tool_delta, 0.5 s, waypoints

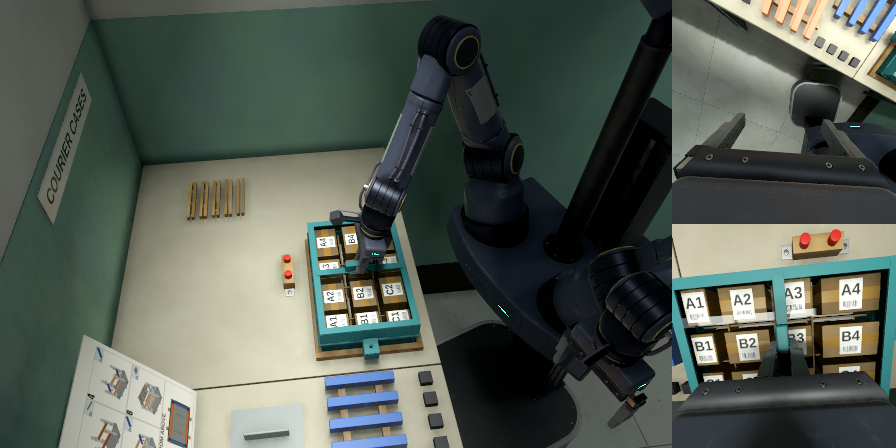R 52 1026 808, -21 98 -3, -11 0 99, 16. L 391 825 405, 0 100 0, -45 0 90, 110. Base. Camera 1135, 0 74 67, 100 0 0

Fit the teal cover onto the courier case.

R500500500500500500520 L500500500500500500500 B500500500
